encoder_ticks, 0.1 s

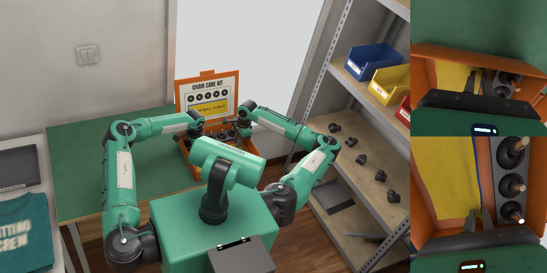R joints 73 61 -77 96 85 -87 -57, 591 -384 883, -1 8 -100, 100 2 -1, 16. L joints 98 -8 -112 69 -72 67 -18, 592 -170 885, -1 -8 -100, 100 1 -1, 16. Torso joints 601. Base. Camera -433 291 2137, 63 -31 -71, -36 -93 9
2878,2744,1172,3145,3019,1061,1402,16,3159,1962,774,2828,1229,2814,1840,16,601,0,0,2048

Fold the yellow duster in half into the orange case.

2882,2734,1175,3130,3019,1057,1396,16,3157,1961,776,2812,1232,2819,1827,16,601,0,0,2048
